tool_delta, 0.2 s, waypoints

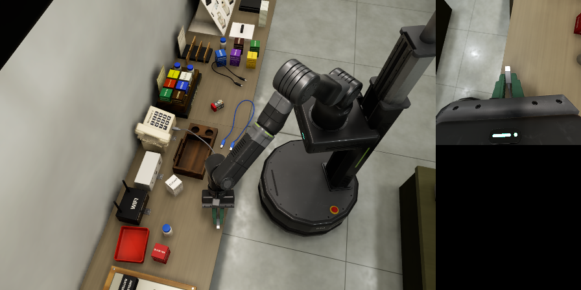R 0 1220 436, 0 87 -49, -100 -1 -1, 12. Base. Camera 1253, 0 85 53, 100 0 0

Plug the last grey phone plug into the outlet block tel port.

R515501475495512505495 B500500500
